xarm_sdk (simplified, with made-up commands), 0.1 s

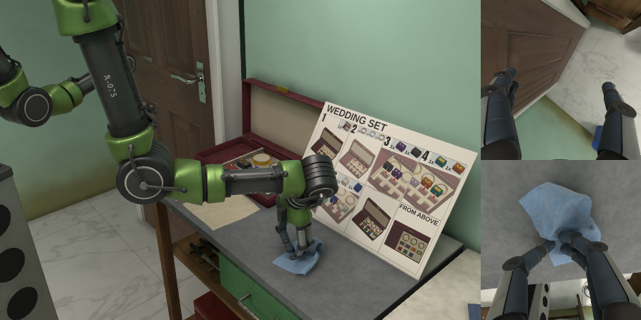R 345 -467 818, -2 -5 -100, -36 -93 5, 5, tips 0 -17 145, 12 5 147, -12 5 147. L 596 221 905, 48 0 -88, -88 0 -48, 126, tips 0 75 145, 12 -74 147, -12 -74 147. Camera -424 -798 1514, 75 46 -47, 51 -86 -4
right.set_servo_cartesian([345.5, -466.8, 817.9, 177.0, 0.1, -21.3])
right.set_gripper_position(36)
right.move_thumb(0.0, -17.3, 145.4)
right.move_index(11.5, 5.0, 147.1)
right.move_middle(-11.5, 5.4, 146.8)
left.set_servo_cartesian([596.1, 220.9, 905.2, -151.4, 0.0, -90.0])
left.set_gripper_position(850)
left.move_thumb(0.0, 75.2, 145.4)
left.move_index(11.5, -74.1, 146.5)
left.move_middle(-11.5, -74.1, 146.5)

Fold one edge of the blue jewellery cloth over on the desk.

right.set_servo_cartesian([345.4, -467.4, 815.4, 176.8, 0.1, -21.4])
right.set_gripper_position(7)
right.move_thumb(0.0, -18.0, 145.6)
right.move_index(11.5, 0.8, 147.0)
right.move_middle(-11.5, 0.4, 146.8)
left.set_servo_cartesian([596.3, 221.0, 905.0, -151.4, 0.0, -90.0])
